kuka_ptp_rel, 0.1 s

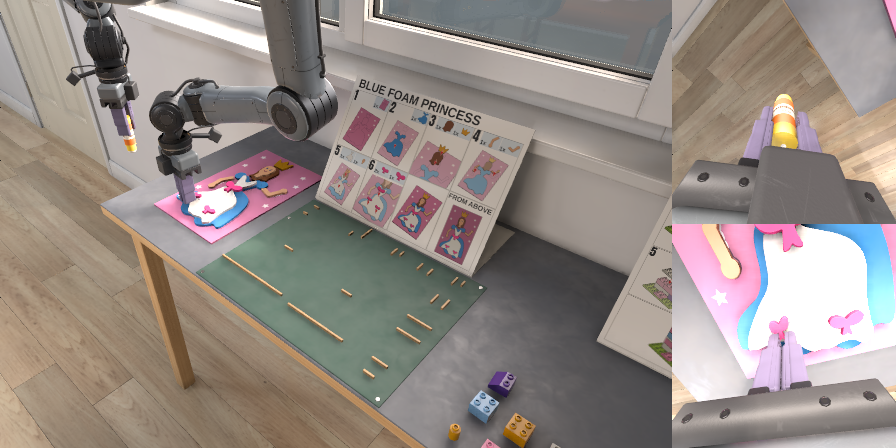R joints 6 9 -73 88 -44 -78 -37, 141 59 743, 0 0 -100, -44 -90 0, 5. L joints 66 60 -122 120 -46 -35 70, 243 289 829, 0 0 -100, -94 -34 0, 26. Torso joints 534. Base. Camera -641 -607 1391, 75 28 -60, 36 -93 0

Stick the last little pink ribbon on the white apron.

R: PTP_REL {A1 0.05, A2 -0.05, A3 -0.03, A4 -0.09, A5 -0.03, A6 -0.05, A7 -0.05}
R: GRIP(17.3)
L: GRIP(15.0)
